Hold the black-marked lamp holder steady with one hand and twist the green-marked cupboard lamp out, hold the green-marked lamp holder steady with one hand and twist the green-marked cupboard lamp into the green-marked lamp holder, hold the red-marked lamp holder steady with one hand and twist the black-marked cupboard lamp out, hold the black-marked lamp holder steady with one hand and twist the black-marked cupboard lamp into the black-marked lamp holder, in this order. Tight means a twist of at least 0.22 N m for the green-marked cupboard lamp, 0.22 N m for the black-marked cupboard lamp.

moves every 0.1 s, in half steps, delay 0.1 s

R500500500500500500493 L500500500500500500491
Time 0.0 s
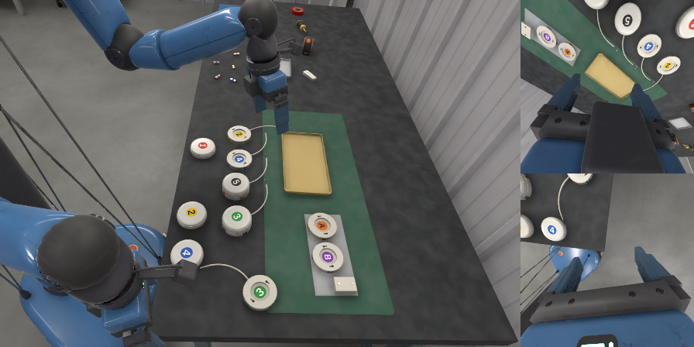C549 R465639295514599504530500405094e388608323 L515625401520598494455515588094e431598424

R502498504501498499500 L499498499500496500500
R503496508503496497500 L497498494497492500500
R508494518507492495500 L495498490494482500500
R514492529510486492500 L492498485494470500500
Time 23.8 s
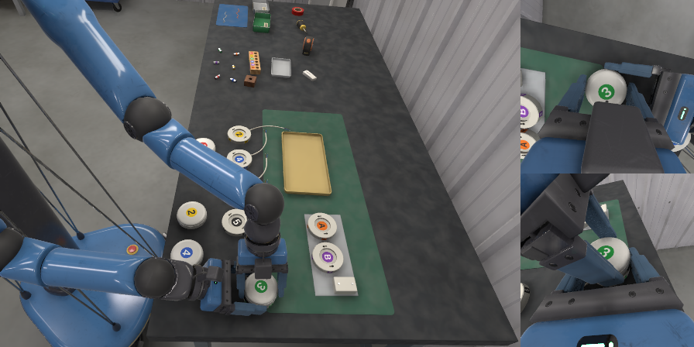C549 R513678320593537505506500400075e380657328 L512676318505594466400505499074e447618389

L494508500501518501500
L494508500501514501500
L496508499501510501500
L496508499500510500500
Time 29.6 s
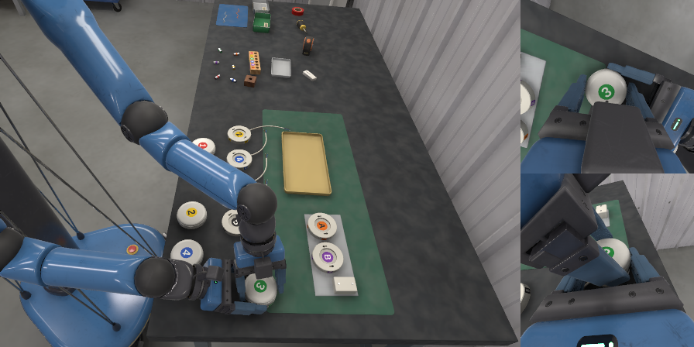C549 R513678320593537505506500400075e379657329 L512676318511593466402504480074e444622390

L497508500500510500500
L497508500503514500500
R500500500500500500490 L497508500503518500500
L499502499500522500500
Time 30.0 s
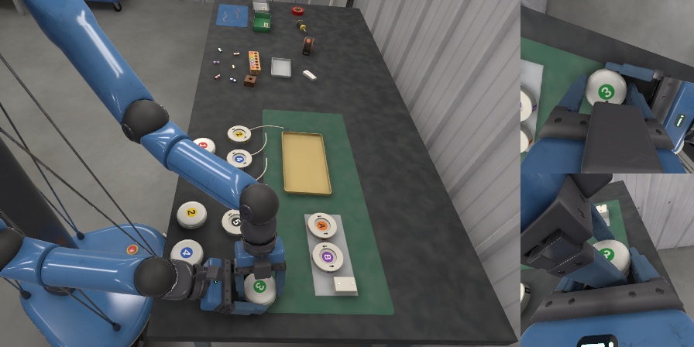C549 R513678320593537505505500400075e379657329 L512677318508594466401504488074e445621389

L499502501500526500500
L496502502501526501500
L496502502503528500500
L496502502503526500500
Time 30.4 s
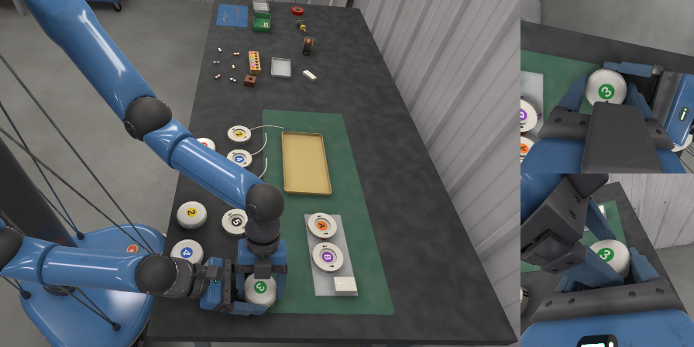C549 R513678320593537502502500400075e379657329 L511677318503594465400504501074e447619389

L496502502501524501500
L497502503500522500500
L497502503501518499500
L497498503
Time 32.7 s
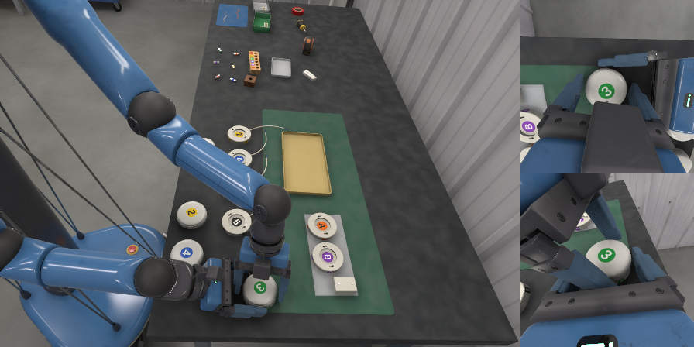C549 R513678320593537506506500400087e379657329 L511677318498594466401504516085e450615388

R494482500 L500480500
R489464501 L499460501
R483442504500498500500 L497440503500498500500
R478442518500492500500 L495438520500490500500
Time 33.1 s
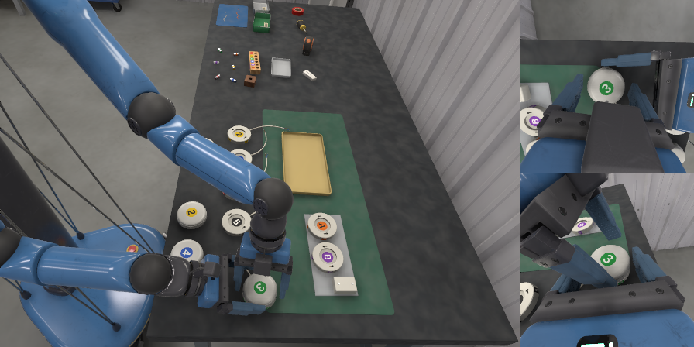C549 R511673321593537506506500400087e378657329 L511671318498594466401504516085e450615388

R478464545499480501500 L491460549500480500500
R482486567497470503500 L485488573500472503500
R484498577497466503500 L485502581500468503500
R482504579497464503500 L487508583499466501500
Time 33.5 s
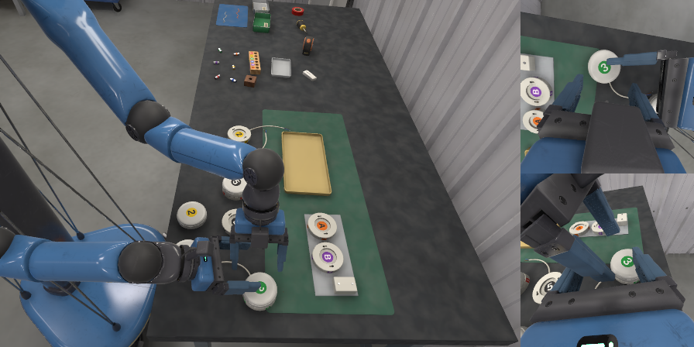C549 R507666331590539520522499403087e376658329 L509663330503594466400503500085e445625395

R484504577497464506500 L484510583499466501500
R484504577497464506500 L483508582500466503500
R482506576497464503500 L484508583501466501500
R482504576497464503500 L486508584501466501500
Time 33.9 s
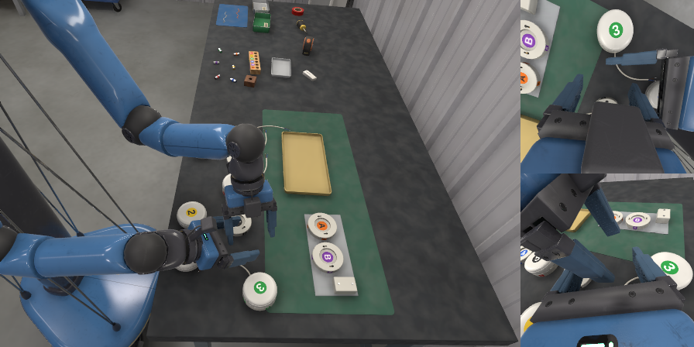C549 R503667349580543543548498412087e377657329 L505665348512594467404503474085e437638406

R484504577499464504500 L485508581500466503500
R484504577499466504500 L485508581500466503500
R484504577499466504500 L485508581500468503500
R482504576497464503500 L485506581501468501500
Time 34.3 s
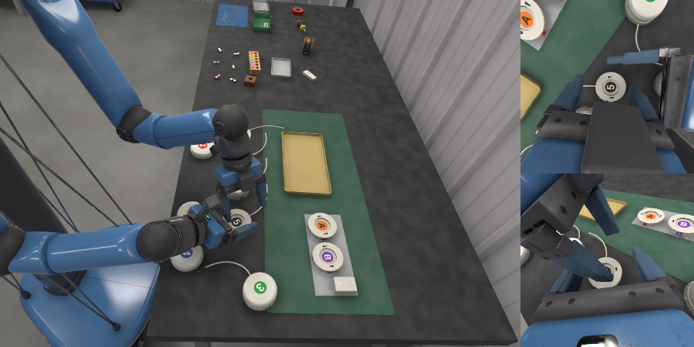C549 R499668365565545561569498428087e382657329 L502666366518594470413501450085e428646415

R482506576496464504500 L485506581501466501500
R484504574497466506500 L485506579499466501500
R485502570499468504500 L486506574499470501500
R486504557497472503500 L489506563501476501500
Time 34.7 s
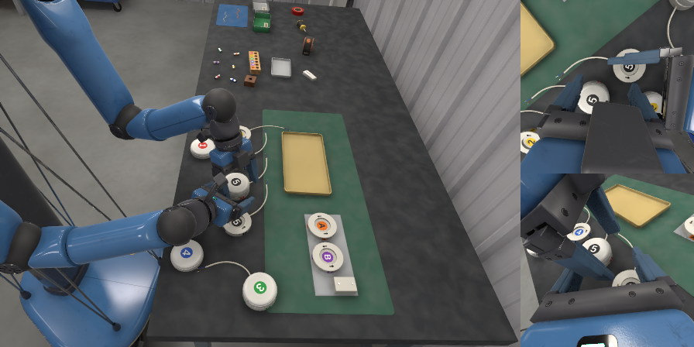C549 R496669382545549575586499448087e390656331 L498668383524594475429500430085e420651423

R489502542499480501500 L492504544501482501500
R494500522500490500500 L494502524500488500500
R498500509500496500500 L498500509
hold
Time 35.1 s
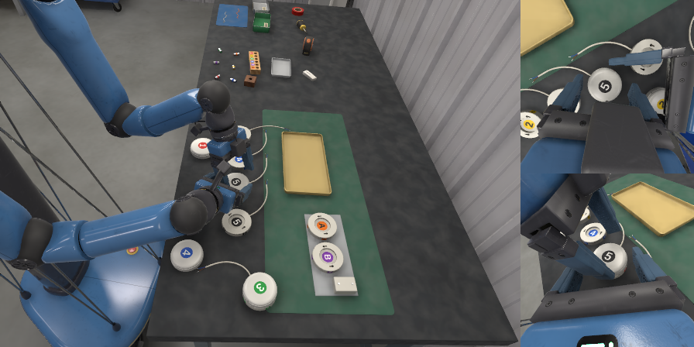C549 R494670390535550579591500460087e395655332 L497668392527594478438500422085e416653427

L500500500
hold
hold
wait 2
R503512506 L501512499
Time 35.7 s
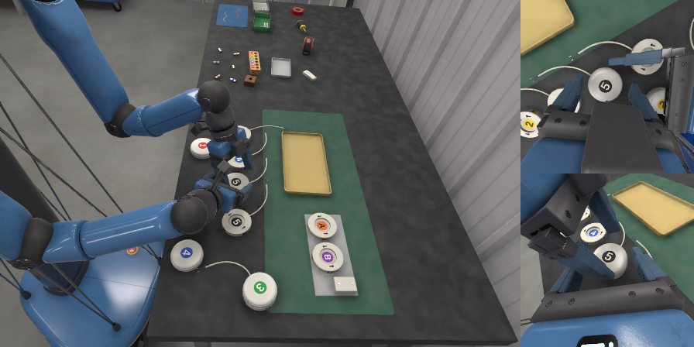C549 R494670390535550579592500460087e395655333 L497668392527594479438500422085e415653427

R506524514 L501524499
R508530518 L500530500
R508532515 L500530500
R505528513 L499528501
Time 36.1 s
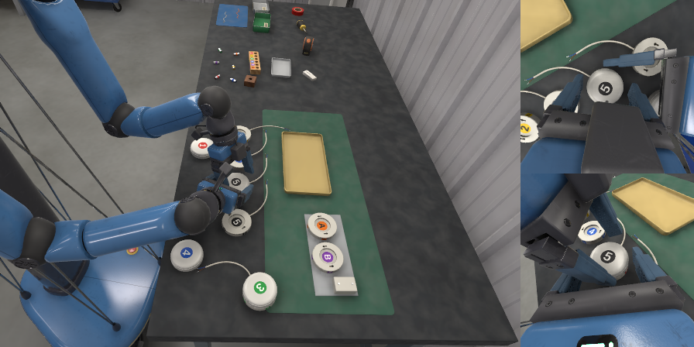C549 R495674392535550579592500460087e396655333 L497673392527594479438500422085e414654428

R503520508 L499520501
R502510504 L500510500
hold
hold
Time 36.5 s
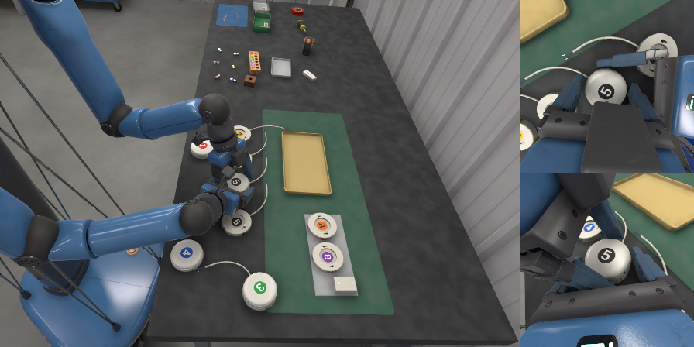C549 R496679395535550579592500460087e397654334 L497677392527594479438500422085e412654428

R500498500500500500486 L500500500501500501482
hold
hold
hold
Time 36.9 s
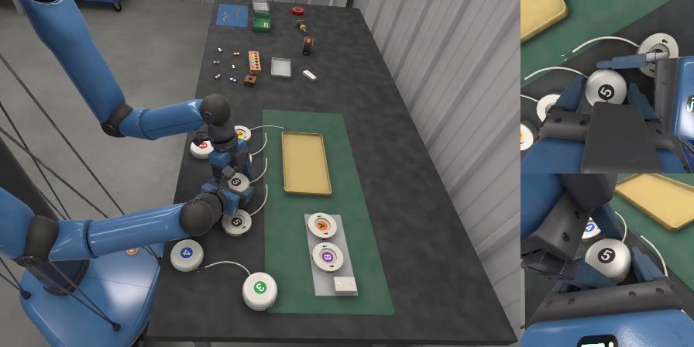C549 R496679395535550579592500460076e397654334 L497678392526594479438500422075e412654428

hold
hold
R500500500500500500496
L500498500500500500490
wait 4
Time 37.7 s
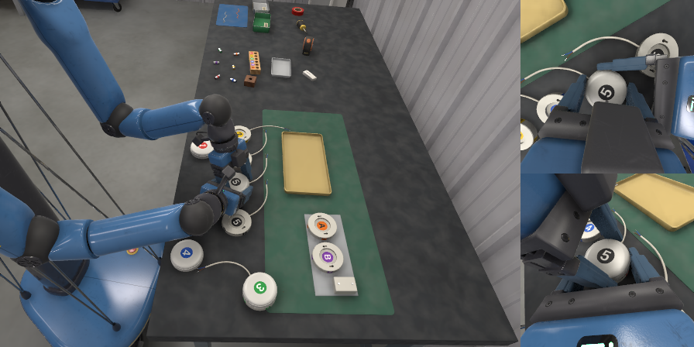C549 R496679395535550579592500460075e397654334 L497678392526594479438500422074e412654428

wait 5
L499496499
hold
hold
hold
L499498501499496499500
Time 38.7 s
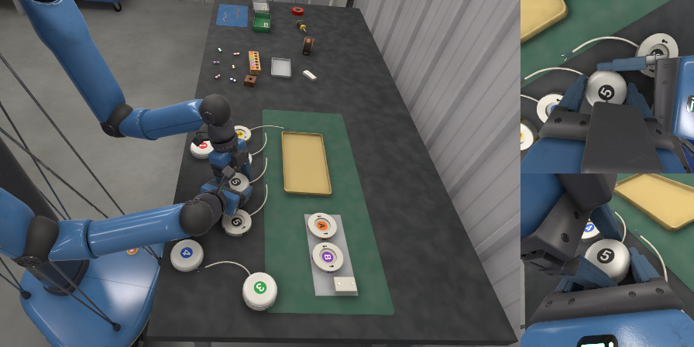C549 R496679394535550580592500460075e397654334 L497677392526594479438500422074e412654428

L499498501499492499500
L501498501500486500500
L501498501500482500500
L500496500500480500500
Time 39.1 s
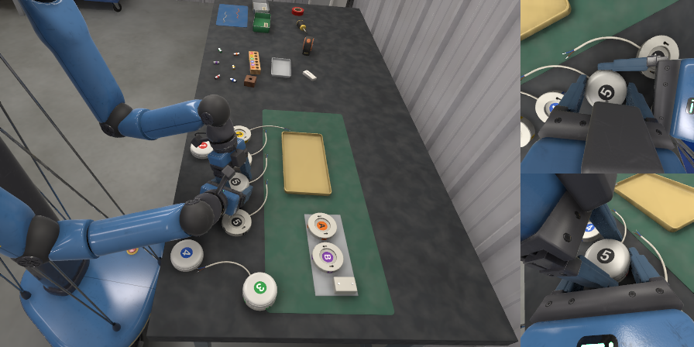C549 R496679395535550580592500460075e397654334 L497678392528594481442500419074e412654428

L499496501500478500500
L499498501500480500500
L500498503500480500500
L499496501500486500500
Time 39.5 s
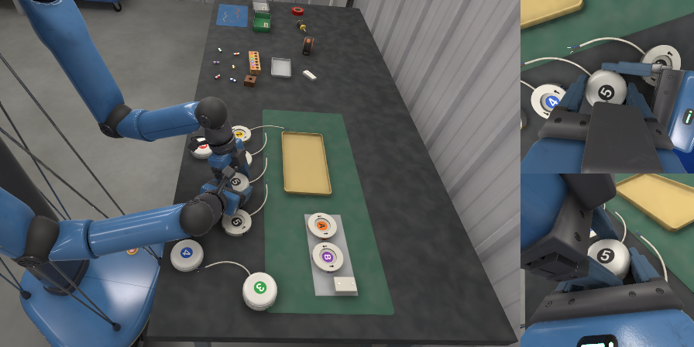C549 R496679394535550580592500460075e397654334 L497677392530594485454500411074e411654428

L500494500500492500500
L500488500
L500484500499500499500
hold
